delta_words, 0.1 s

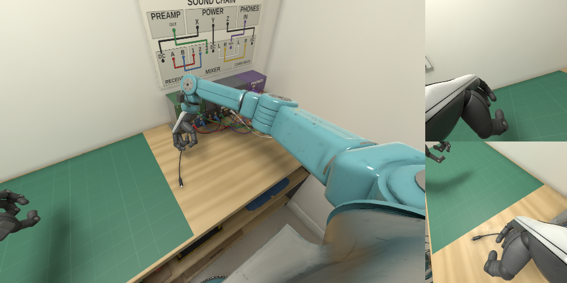R -87 421 378, 33 61 -72, -75 63 19, 12, tips 18 28 106, 17 66 108, 6 43 74. L -445 391 158, 3 88 47, 76 29 -58, 12, tips 17 -28 107, 17 -66 108, 6 -44 74. Base. Head -33 45. Camera 510, 0 71 71, 100 0 0

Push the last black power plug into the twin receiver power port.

R left 7 down 7 near 13 tipnear 3 ccw 8 tipleft 9 open 1t500500500i500500500m500500500 L right 0 close 1t499500500i500500500m500500500 E499500
